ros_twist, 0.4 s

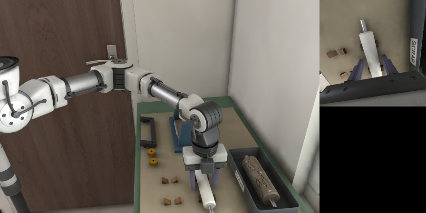R 708 -127 36, 1 0 -100, 97 -22 1, 52. Base. Camera 463 -614 583, 22 85 -48, 96 -28 -5

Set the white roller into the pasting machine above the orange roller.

twist: {linear: {x: 0.001, y: 0.000, z: -0.015}, angular: {x: -0.01, y: 0.01, z: 0.00}}
gripper: {position: 0.052}
cmd_vel: {linear: {x: 0.000, y: 0.000}, angular: {z: 0.000}}
